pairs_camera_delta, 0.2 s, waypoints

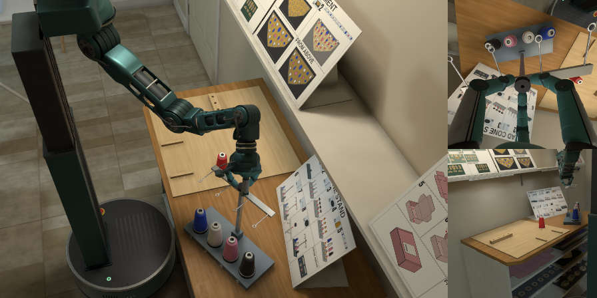R 59 115 1409, -4 67 74, -6 -74 67, 33, tips 0 -24 152, 22 13 152, -22 12 153. Base. Camera 1440, 4 -67 -74

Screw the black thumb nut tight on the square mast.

position x=-1 y=+0 z=+0 rotation rx=+1.0 ry=-17.5 rz=-19.2 grip=-1 thumb thumb_x=+0 thumb_y=+1 thumb_z=+0 index index_x=-1 index_y=-1 index_z=+0 middle middle_x=+1 middle_y=-1 middle_z=+0
